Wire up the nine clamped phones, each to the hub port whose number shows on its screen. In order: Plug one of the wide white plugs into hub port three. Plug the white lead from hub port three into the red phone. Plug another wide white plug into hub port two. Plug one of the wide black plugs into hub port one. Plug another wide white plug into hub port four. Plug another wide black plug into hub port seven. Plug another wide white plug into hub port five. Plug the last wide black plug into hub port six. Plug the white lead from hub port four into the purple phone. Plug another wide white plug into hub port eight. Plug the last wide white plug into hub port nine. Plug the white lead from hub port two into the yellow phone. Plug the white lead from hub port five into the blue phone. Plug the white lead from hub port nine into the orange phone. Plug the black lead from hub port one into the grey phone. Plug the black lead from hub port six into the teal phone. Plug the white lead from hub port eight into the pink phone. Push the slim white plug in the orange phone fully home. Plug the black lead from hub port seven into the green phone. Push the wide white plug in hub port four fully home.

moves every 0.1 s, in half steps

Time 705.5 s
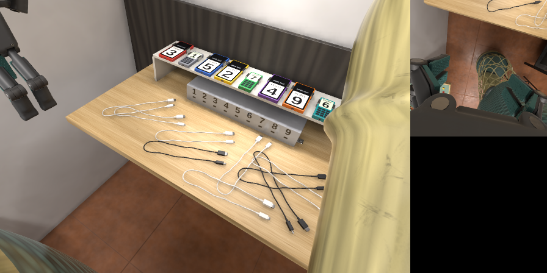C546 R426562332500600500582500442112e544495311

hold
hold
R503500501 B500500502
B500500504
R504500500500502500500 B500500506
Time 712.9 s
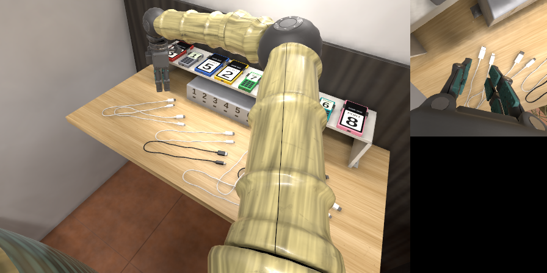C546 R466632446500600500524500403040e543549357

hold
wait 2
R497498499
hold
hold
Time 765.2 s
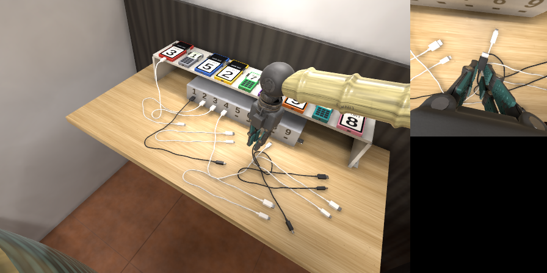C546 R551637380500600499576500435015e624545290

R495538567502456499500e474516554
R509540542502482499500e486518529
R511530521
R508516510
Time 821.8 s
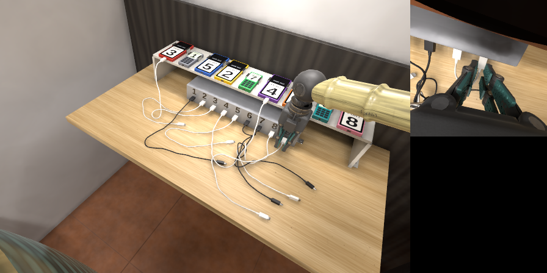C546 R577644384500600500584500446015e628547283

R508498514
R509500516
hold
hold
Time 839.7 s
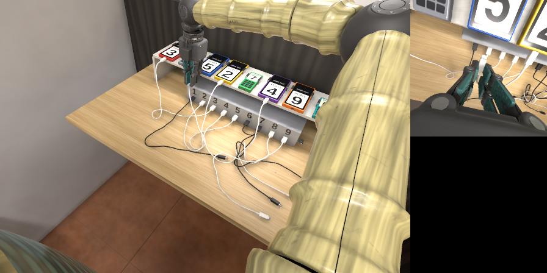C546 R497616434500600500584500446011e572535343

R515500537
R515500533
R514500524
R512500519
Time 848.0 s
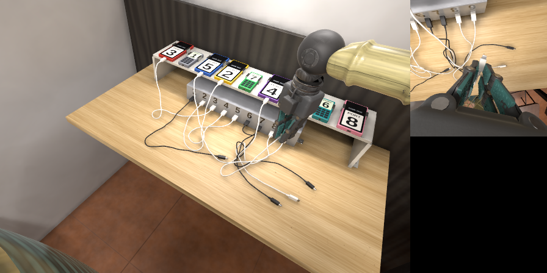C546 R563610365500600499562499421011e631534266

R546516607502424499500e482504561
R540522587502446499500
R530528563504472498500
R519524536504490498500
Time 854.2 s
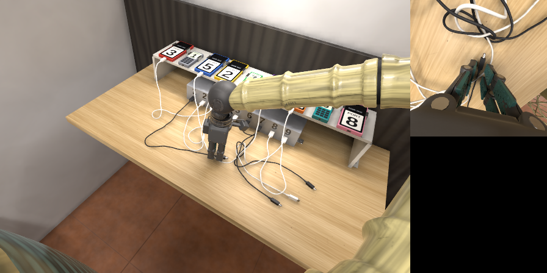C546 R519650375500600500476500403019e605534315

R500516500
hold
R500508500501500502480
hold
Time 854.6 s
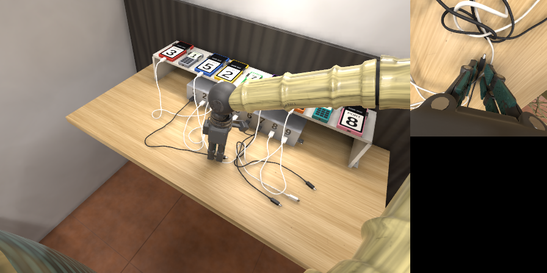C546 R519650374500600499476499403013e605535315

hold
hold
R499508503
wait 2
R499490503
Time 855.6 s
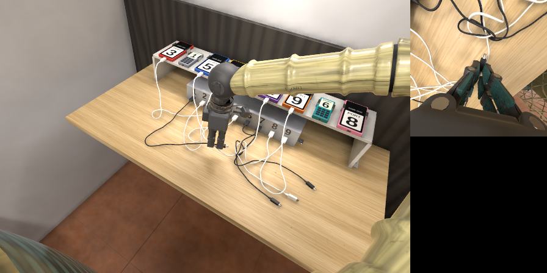C546 R517634377500600501482500402009e606529312

R475390534499482498500
R466396544500476500500
R457408554498468501500
R446430570500460500500
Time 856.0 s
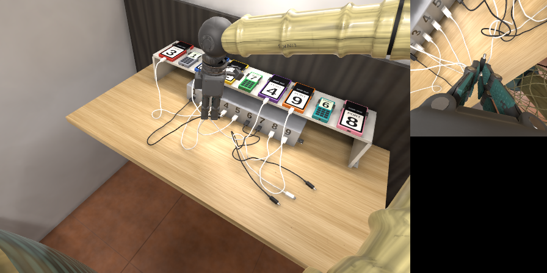C546 R510613388500600500502500400009e600520314

R437454584500452500500
R429476590500446500500
R422490590501444502500
R419496592502444504500
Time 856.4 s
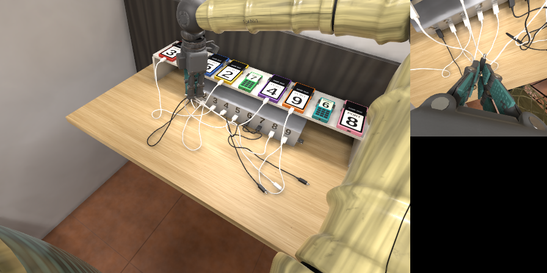C546 R497610408503600499539498408009e584521329

R417494592502442506500
R413492594503442507500
R406488592502444510500
R405486591502448510500
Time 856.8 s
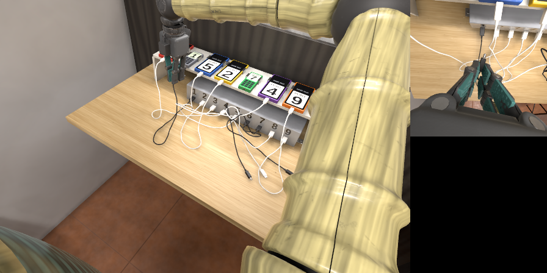C546 R479610428500600499573499432009e565528344

R444514590503456503500
R485530575503472501500
R510530550503488501500
R512518525
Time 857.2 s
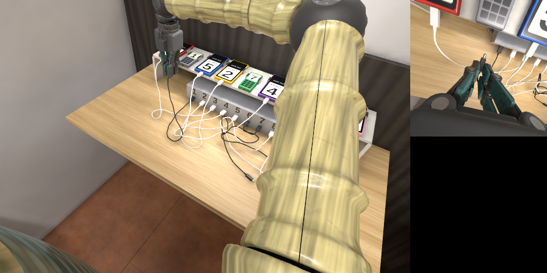C546 R476615442499600500584500446009e553535352

R505510513
hold
R501504502
hold
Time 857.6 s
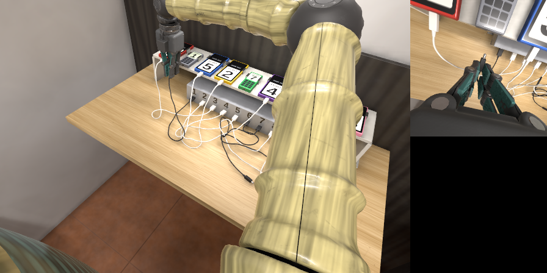C546 R477616443500600500584500446009e552537352

hold
hold
hold
hold
R506498515496500502500
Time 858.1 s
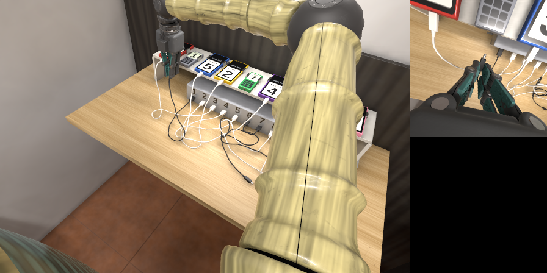C546 R477616443500600500584500446009e552537352

R513498531494498502500
R515500537494498502500
R514502533496500502500
R511500526
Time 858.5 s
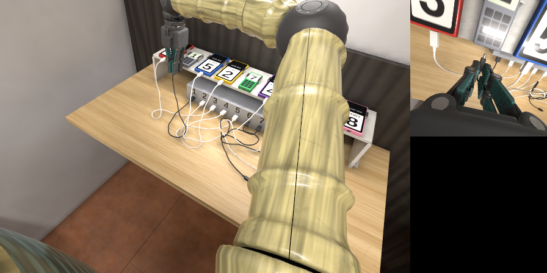C546 R480616450498600496585500447009e548541354

R510498520
R506498510
hold
hold
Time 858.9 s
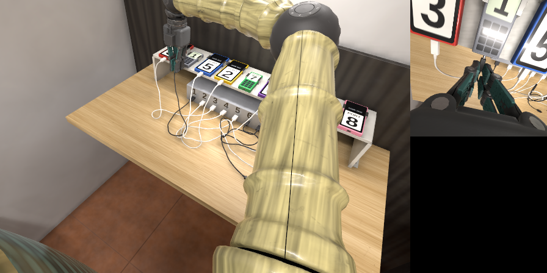C546 R481616453498600496585500447009e547542355

R505498507
R509498511
R511500515
R511500515
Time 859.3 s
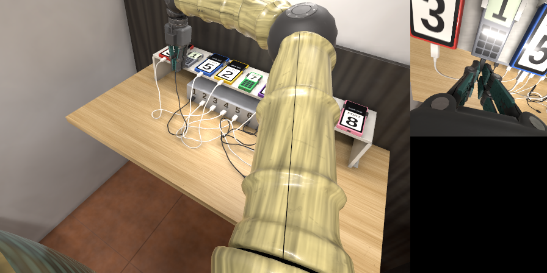C546 R482616454497600495585500447009e546542355

R507500512
hold
hold
R504500505
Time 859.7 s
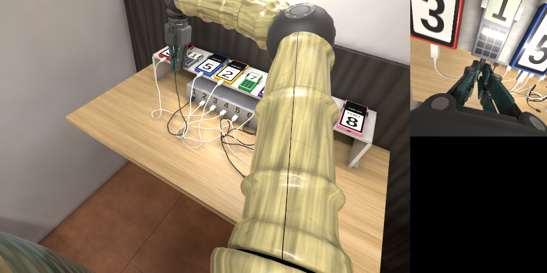C546 R482616454498600495585499447009e545543355

R499500498
R498500496
hold
R499500498500500500500
hold
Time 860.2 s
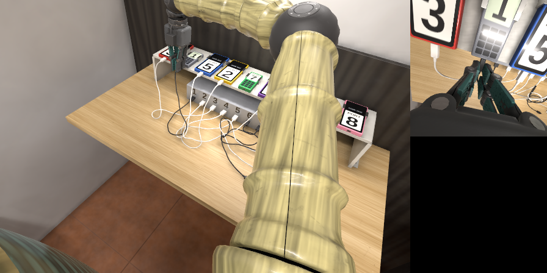C546 R482616454498600497585500447009e546542355

R499500498500500500519
hold
hold
hold
R499496498
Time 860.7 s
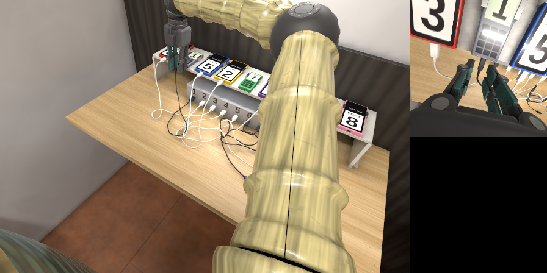C546 R482616454498600497585500447028e546542355

R497478493
R499462483500504500512
R525462460500518500500
R557474433500534500500
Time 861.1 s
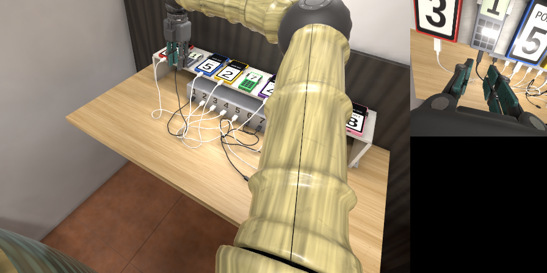C546 R483610449498600497582500442040e551537352

R581488419500546500500
R592498413500550500500
R592506413498552501500
R594508412498554501500
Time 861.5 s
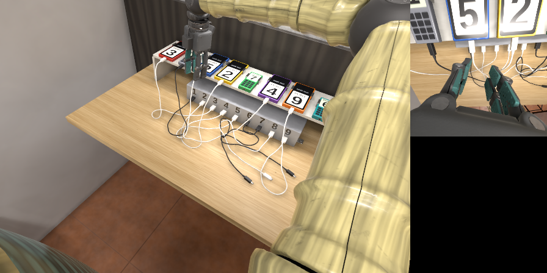C546 R501609431497600499556501417040e576530339

R595506411497554499500
R595506411497552499500
R592506413497552499500
R594508412497552499500
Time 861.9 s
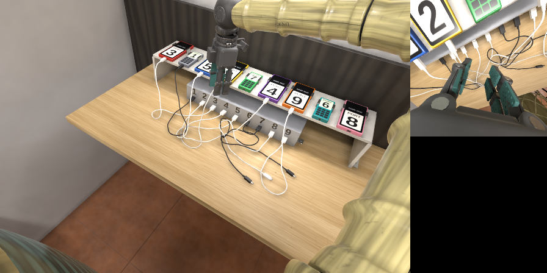C546 R521610413497600500520501402040e596526321

R594506412499554498500
R594506412499554498500
R594506412497552499500
R594508412497552499500
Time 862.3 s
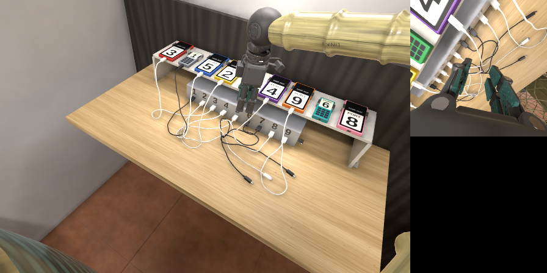C546 R542612394498600501481501402040e613525300

R594510412497552499500
R592516413497552499500e561528395
R587532417497550499500e555540402
R583552423497548497500e549548409
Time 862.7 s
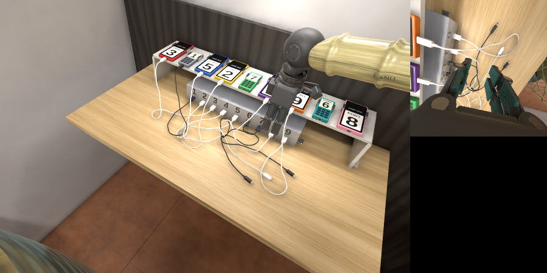C546 R561616375499600501446500416040e627531277

R570574434497540497500e539548426
R556588447497532499500
R537578463497522499500
R521558478499514498500
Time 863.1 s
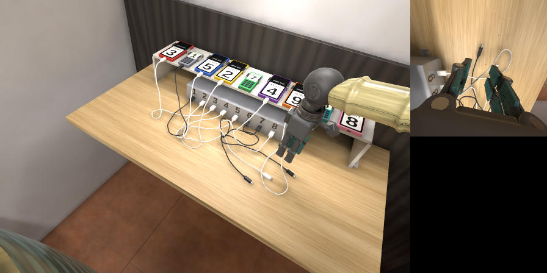C546 R574632364500600500427500432040e633540265

R510536487500508500500
R504518494
R501504497
R500500500
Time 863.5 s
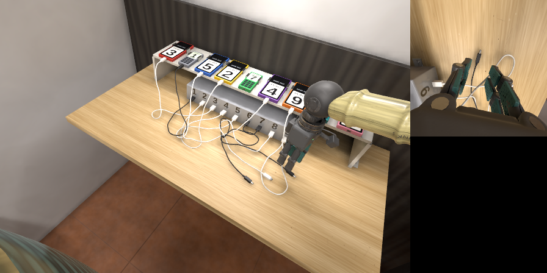C546 R575638362499600500424499435040e634542264

hold
hold
R501520502499500498480
R504540505
R505548507
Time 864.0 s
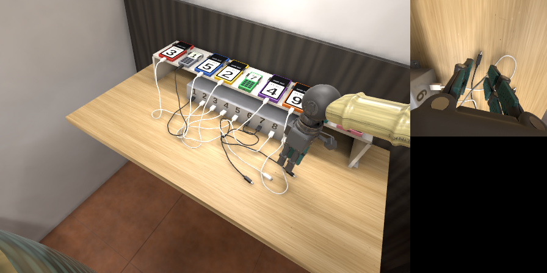C546 R576642362500600499424500435024e633543266

R504544505
R501538502
R497530499
R498516501
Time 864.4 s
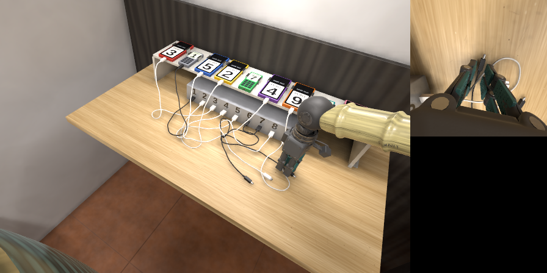C546 R577650363500600499424500434020e633545269

hold
R500508500503500501490
R500508500503500501490
R500508500502500499491
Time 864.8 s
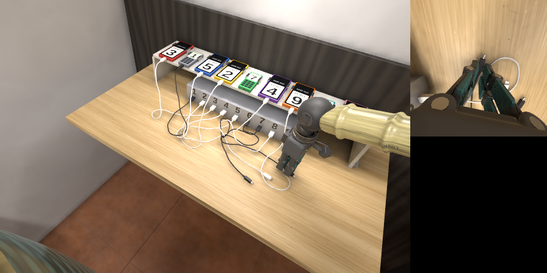C546 R576650363500600500425500434010e633545268

R501506502502500499495
R501506502500500500495
R503506501500500500495
hold
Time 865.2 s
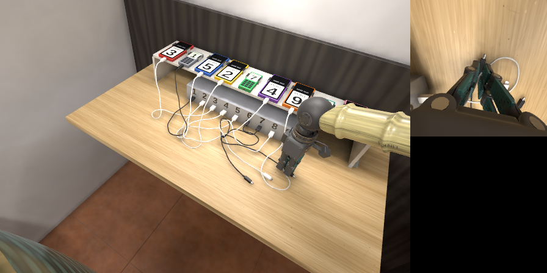C546 R576650363500600499425499434009e633545269

hold
R501488502
R503464501502496499500
R503430501502486499500
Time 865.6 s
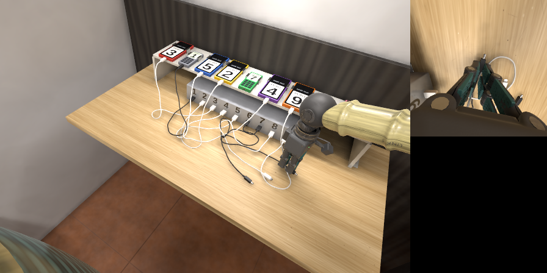C546 R577646363500600500426500433009e633544267

R502400499500472500500
R504384500499458498500e504480468
R510382503499448498500
R514392503498436501500
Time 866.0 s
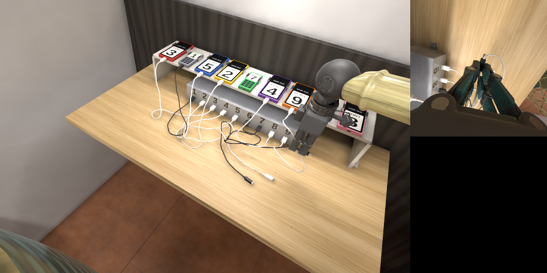C546 R579621363500600501452501412009e634540260

R514404503498426501500
R512432504499420498500
R512460502499418498500
R514486503499420498500
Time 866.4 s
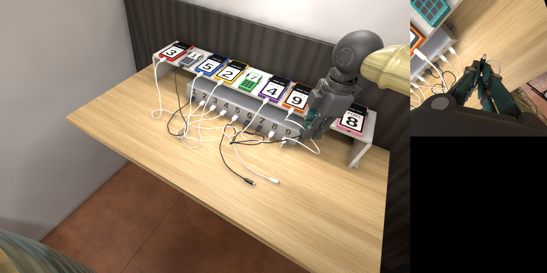C546 R582609364500600500510500401009e634537257

R517500504500420500500
R516506502500420500500
R514506503500420500500
R516510508499422498500e503510501
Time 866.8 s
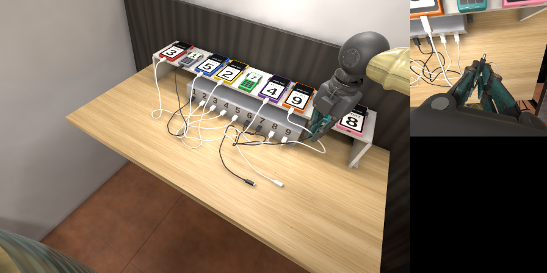C546 R585610365500600500564500423009e635538256

R519514516499428498500e501512508
R521522524500452500500
R520524528500478500500
R514518523502492499500
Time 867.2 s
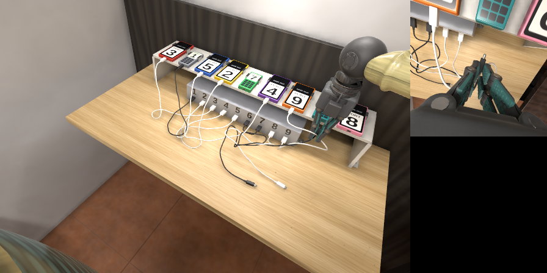C546 R590615370500600499584500446009e634540259

R505510513502498499500
R502502504
hold
hold
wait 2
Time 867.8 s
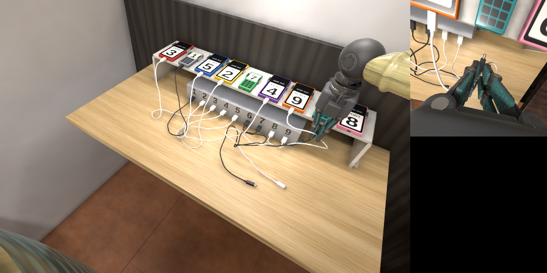C546 R591616371500600500584500446009e634540260

R504498516
R511498532
R513500538
R514500533
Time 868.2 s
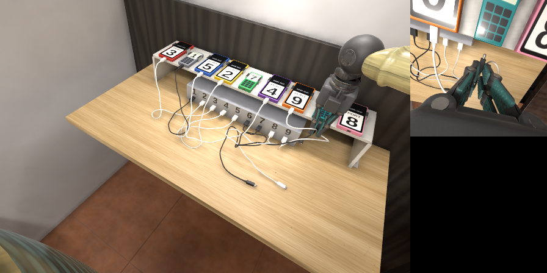C546 R593616376500600500584500446009e633539265

R512498525
R508498520502498499500
R505498511
R502498506502500499500
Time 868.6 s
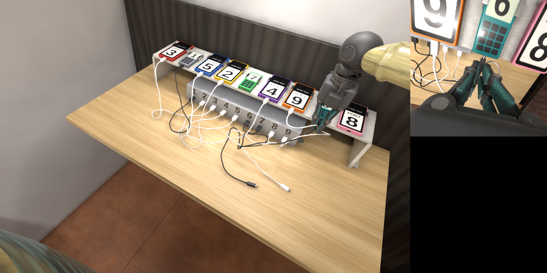C546 R595616380500600500585500447009e632538268

hold
R501498502
hold
R502498504
R503498507
R507498512
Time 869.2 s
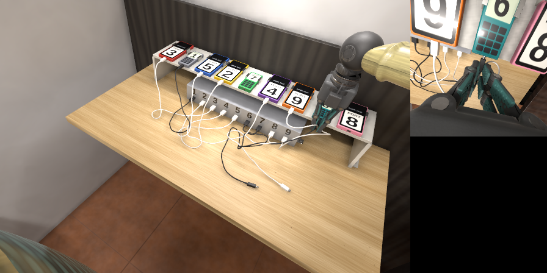C546 R595616380500600500585500447009e631538268

R509498516
R509498516
R507498512
hold
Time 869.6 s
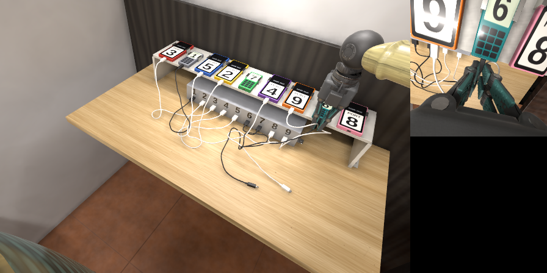C546 R596616381499600499585500447009e631537269

hold
R502498504
R499498498
R497498497
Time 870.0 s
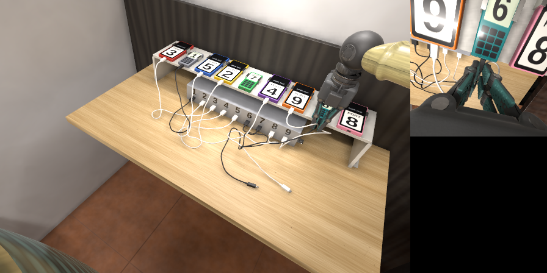C546 R596616381500600500585500447009e631538268

R497498497
hold
hold
R497498497500500500515
hold
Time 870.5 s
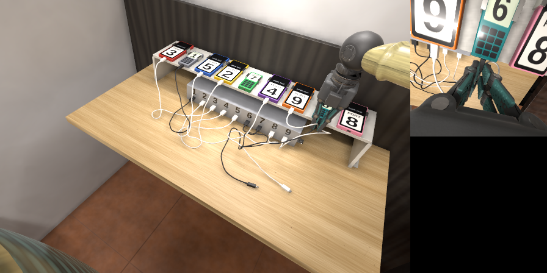C546 R596616381500600501584500447010e631538268

hold
hold
R497490499
R496476495
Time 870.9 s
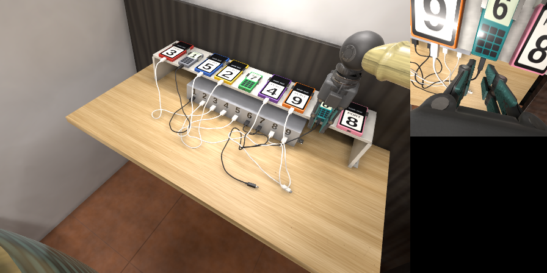C546 R595615381500600501584500446024e631537268

R494462492
R492452490
R492454490
R494462492
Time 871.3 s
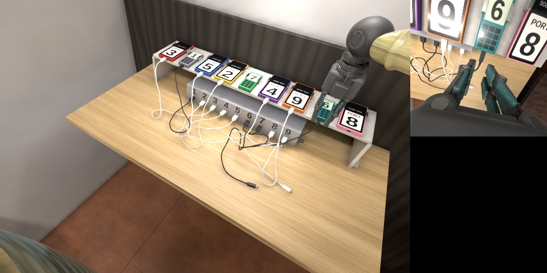C546 R594606379500600501585500447024e632535265

R496478495
R497490499
hold
hold
